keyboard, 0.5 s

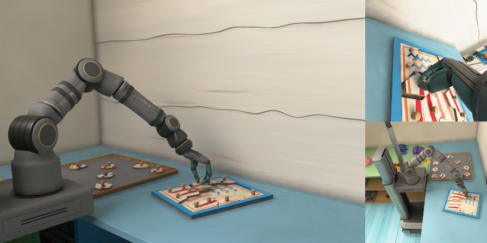R 49 430 1393, 0 100 3, 97 1 -22, 5, tips 13 30 104, 18 48 106, 4 48 105. Base. Camera 1228, -1 16 99, 100 3 0

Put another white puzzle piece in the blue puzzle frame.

> a6 f6 w4 x5
